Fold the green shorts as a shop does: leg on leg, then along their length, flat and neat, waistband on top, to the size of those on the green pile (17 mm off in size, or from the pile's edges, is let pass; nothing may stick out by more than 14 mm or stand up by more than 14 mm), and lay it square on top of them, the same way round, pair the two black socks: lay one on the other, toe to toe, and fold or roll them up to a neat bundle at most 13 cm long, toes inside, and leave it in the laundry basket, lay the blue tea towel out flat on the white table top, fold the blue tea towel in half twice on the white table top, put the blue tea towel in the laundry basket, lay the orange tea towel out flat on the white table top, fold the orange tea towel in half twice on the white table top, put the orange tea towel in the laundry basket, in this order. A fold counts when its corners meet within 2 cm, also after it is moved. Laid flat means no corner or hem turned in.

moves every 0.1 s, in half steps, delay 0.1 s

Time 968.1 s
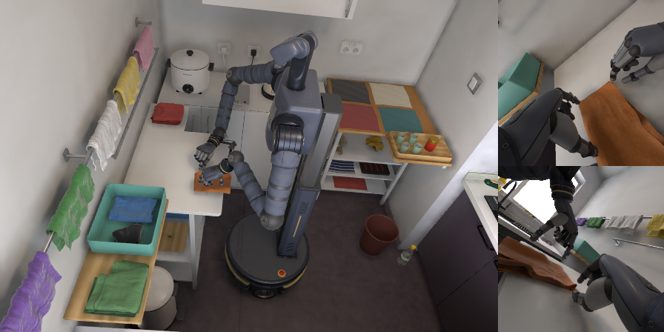C547 R466836560468567433471426439007t515531624i515563625m506543574r490540566l479539560e502761653 L479830529498600500600502501062t515506624i515401625m507456574r490460566l479461560e545796459

hold
hold
L500504500
L500508500
L500512500498500499500
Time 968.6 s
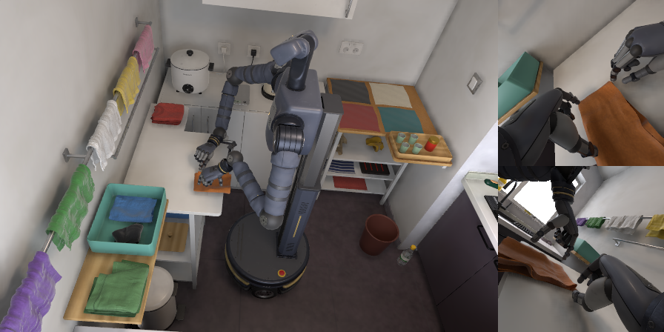C547 R466836559468567433471426439007t515531624i515563625m506543574r490540566l479539560e502761653 L479831529498600500600502501062t515506624i515401625m507456574r490460566l479461560e544797459

L502514501
L502516501
L500520500
L500520500
L500518500500502500500
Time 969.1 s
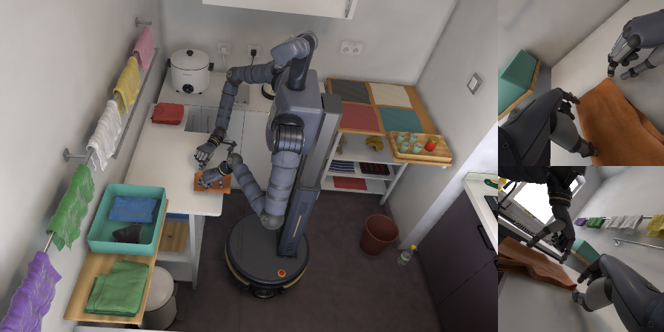C547 R466836559468567433471426439007t515531624i515563625m506543574r490540566l479539560e502761653 L479835529499600500600501501062t515506624i515401625m507456574r490460566l479461560e545797460

L500518500
L500516500
L500514500
L500510500
hold
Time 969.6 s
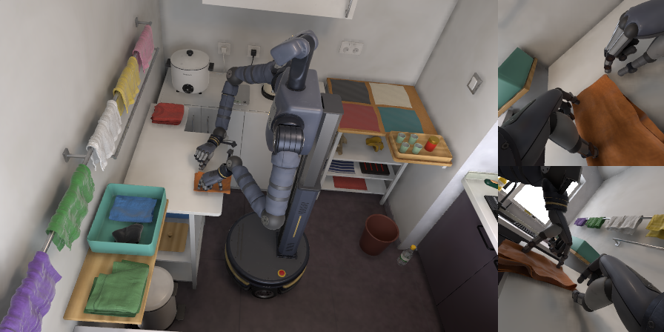C547 R466836559468567433471426439007t515531624i515563625m506543574r490540566l479539560e502761653 L479839529499600500600501500064t515507624i515401625m507456574r490460566l479461560e546797460

L501504498
R500500500 L501504498t500498501
Lt500497501
hold
R498500499 Li500499500
R494500500 L496504499e493498496
R492500500e491496493 L492504500t500497500
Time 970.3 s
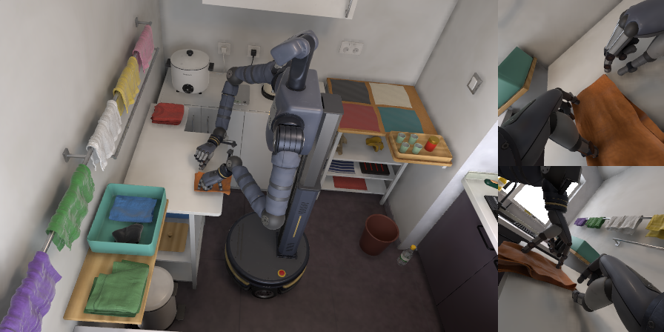C547 R466836559468567433471426439007t515531624i515563625m506543574r490540566l479539560e502761653 L479839529499600500600501500063t515506624i515401625m507456574r490460566l479461560e546797460

R487500501 L486504498
R481500501 L482504499
R479500500e480490484 L478504498t500496501
R480500499498502499500e468482474 L477502500t500495501
R480500499e462476467 L477502500
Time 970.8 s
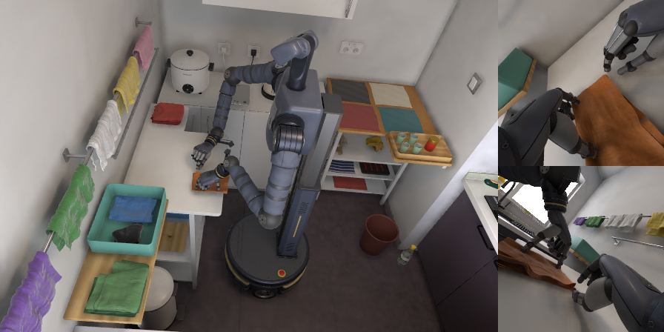C547 R463836560468567433471426439007t515531624i515563625m506543574r490540566l479539560e499759651 L475840529499600500600501500064t515507624i515401625m507456574r490460566l479461560e543797460

R480500499e461474462 L478504498
R481500501e460472458 L480504499t501496501
R483500502501500502500e466476459 L482502499
R485498500e480484476 L484502500
R490500499e492494490 L487504501
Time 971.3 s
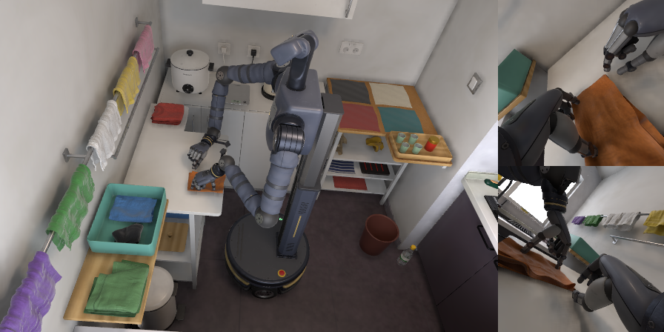C547 R457836560467567433471425440007t515531624i515563625m506543574r490540566l479539560e489753641 L470839529499600500600501500062t515505624i515401625m507456574r490460566l479461560e540797461

Lt501497501
R500500500500502500500 L496502499
hold
hold
Lt502497501i500500501
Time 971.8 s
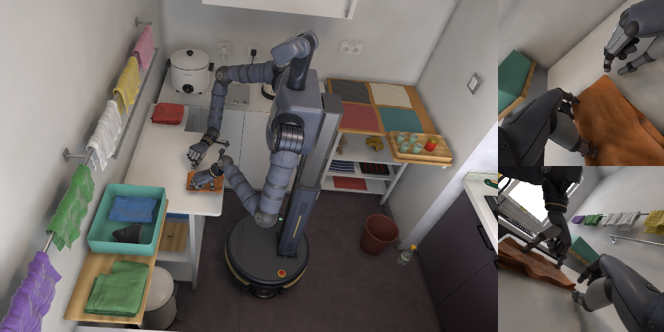C547 R457836560466567434471425440007t515531624i515563625m506543574r490540566l479539560e488752639 L469839529499600500600501500062t514506624i515401625m507456574r490460566l479461560e539797462

hold
R499500498
Lt501497501
R497500495 L500504500t500492501i500505501m500500499r500500499l500499499
R496502491 Lt500485502i500511502m500500497r500500497l500500497
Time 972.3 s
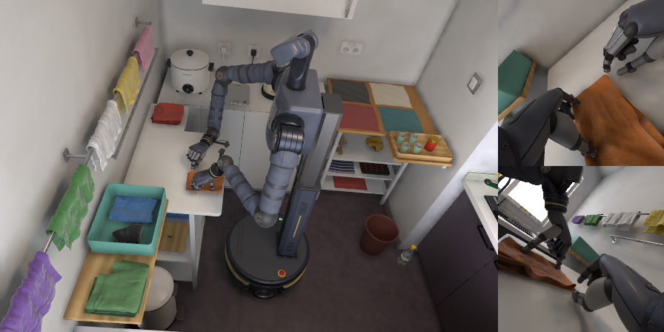C547 R456836559466567434471425440007t515531624i515563625m506543574r490540566l479539560e488752639 L469839529499600500600501500062t515506625i515402626m507456574r490460566l479461560e539797462

Lt501481502i501515502
Lm500500497r500500497l501500497
R498500499 Lt501491500i500503500m500500497r500500497
Lt501496500i500497499m500500497l501499498
Lt501499500i500495499m500500497r500500497l500500498
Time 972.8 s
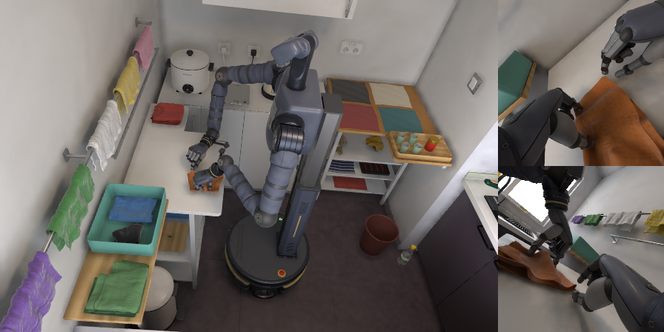C547 R456836558466567434471425440007t515531624i515563625m506543574r490540566l479539560e488753638 L469839530499600500600501500039t515492626i515419629m507456569r491460561l480461555e539797462

Lt501501500i500493499m500500497l500500498
L498500499t501504500i500489499m500500497r500499497l500500498
Lm500500497l500499498
Lm500499498
Lr499499499l500499499
hold
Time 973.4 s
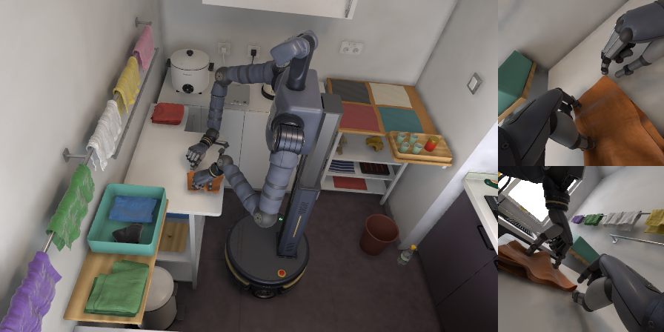C547 R456836558466567434471425440007t515531624i515563625m506543574r490540566l479539560e488753638 L468839530499600500600501500048t515495626i516410628m507456564r491459557l479460552e538797462

Ll500499500
Lt500503499i500497499m500500502r500500501l500500501
Lt500507499i500493498m500501505r500501504l501502503
Lt500511499i500490498m500501509r500501508l500501504
Lt500510498i500489497m500501508r500501507l500501503
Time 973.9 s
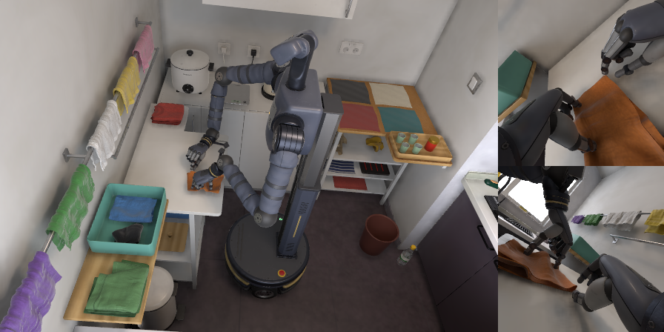C547 R456836558466567434471425440007t515531624i515563625m506543574r490540566l479539560e488753638 L468839530499600500600501500053t515500626i516408627m507456567r490459560l479460554e538797462

Lt500507499
Lr500500502l500500502
Lt500501500
Lt500499500
Ll501500502
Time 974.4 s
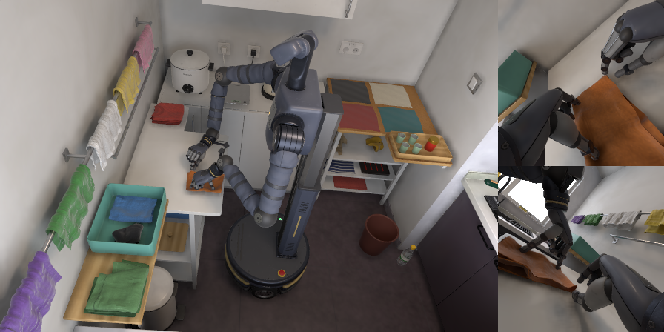C547 R456836558466567434471425440007t515531624i515563625m506543574r490540566l479539560e488753638 L468839530499600500600501500064t515509624i516403626m507457574r490460566l478460557e538797462

hold
hold
Lt500498500i504496499
Li505496499
hold
Li502496499
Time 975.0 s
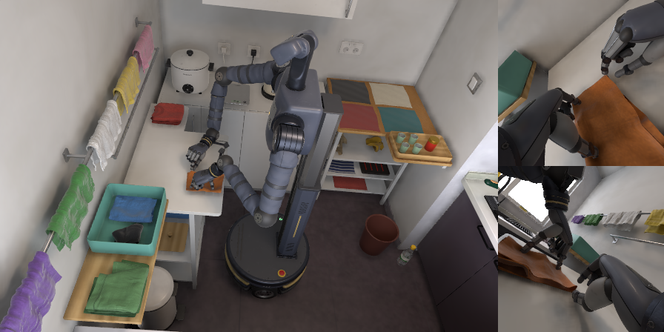C547 R456836558466567434471425440007t515531624i515563625m506543574r490540566l479539560e488753638 L468839530499600500600501500062t515507624i519403627m507457574r490460566l479460559e538797462

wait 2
Li500496499
hold
Li500496499
Li501496499
Li501496499
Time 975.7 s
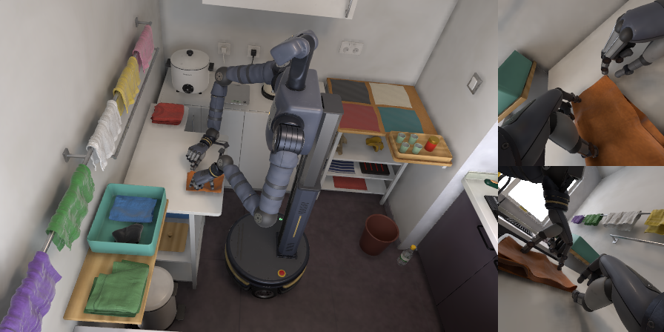C547 R456836558466567434471425440007t515531624i515563625m506543574r490540566l479539560e488753638 L468839530499600500600501500064t515506624i521398625m507457574r490460566l479460559e538797462

Li500496498
Li500497499
R500500500500502500500 L502504499i500501500
R502500501500504500500 L502508499i500505501
R502500499501508498500e512508516 Li500503501
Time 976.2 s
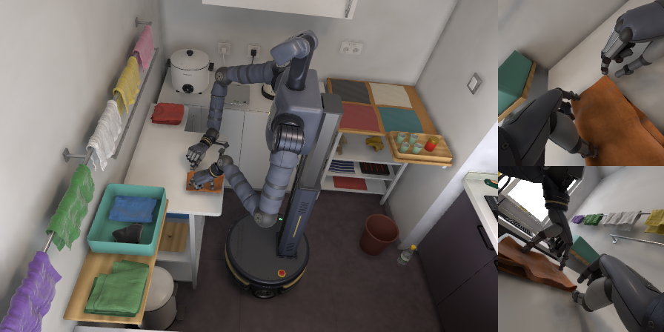C547 R456836558466567434470425440007t515531624i515563625m506543574r490540566l479539560e488753639 L468839530499600500600501500066t515506624i521393624m507457574r490460566l479460559e539797462

R501500498501510498500e517512521 L500504500i500504501
R501500498500512500500 L500506500
R501498498500514500500e518516517
R498500493500512500500
R496500493500512500500e517518513 L502508499
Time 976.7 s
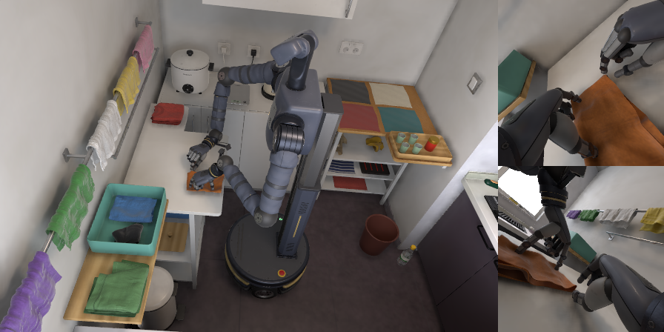C547 R456836558460567437464426443007t515531624i515563625m506543574r490540566l479539560e492756643 L468840530499600500600501500064t515507624i521399625m507457574r490460566l479460559e539797462

R496500491500510500500
R495502495500508500500e516516509
Re511510505
hold
hold
